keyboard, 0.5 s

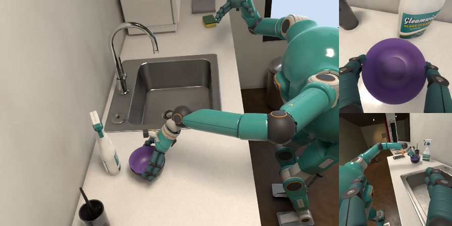R 193 723 1358, -22 15 -96, -96 11 24, 126, tips 0 -75 146, 12 74 147, -12 74 147. L -198 939 786, -63 77 -7, -10 1 100, 126, tips 0 70 147, 12 -69 146, -12 -80 143. Camera 1008, -8 67 73, 99 12 0

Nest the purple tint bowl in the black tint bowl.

L> thumb 0 16 -5 index 0 -26 -5 middle 0 -4 -2
